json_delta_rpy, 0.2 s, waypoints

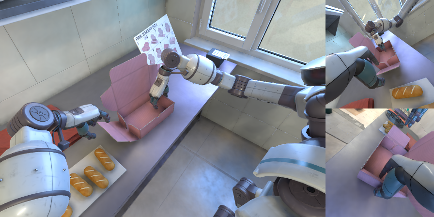R 731 8 28, 2 -15 -99, -8 99 -15, 26, tips 22 26 153, 22 90 155, 9 54 93. L 699 380 153, 5 -19 -98, -23 95 -19, 31, tips 21 -32 153, 22 -112 155, 9 -54 93. Camera 238 505 738, 47 -49 -73, -69 -72 4

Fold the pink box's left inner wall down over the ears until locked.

{"right": {"position": {"x": -0.1, "y": 1.1, "z": -14.5}, "rotation": {"roll": -1.4, "pitch": 0.2, "yaw": 0.0}, "grip": 0.33, "thumb": {"thumb_x": 0.1, "thumb_y": -0.1, "thumb_z": 0.0}, "index": {"index_x": -2.8, "index_y": 25.9, "index_z": -0.3}, "middle": {"middle_x": -0.2, "middle_y": 0.8, "middle_z": 1.0}}, "left": {"position": {"x": -0.6, "y": 26.5, "z": -40.2}, "rotation": {"roll": -3.6, "pitch": -0.5, "yaw": 2.7}, "grip": 0.24, "thumb": {"thumb_x": -0.1, "thumb_y": -0.3, "thumb_z": 0.0}, "index": {"index_x": -0.5, "index_y": 4.9, "index_z": -0.4}, "middle": {"middle_x": 0.0, "middle_y": 0.0, "middle_z": -0.3}}}
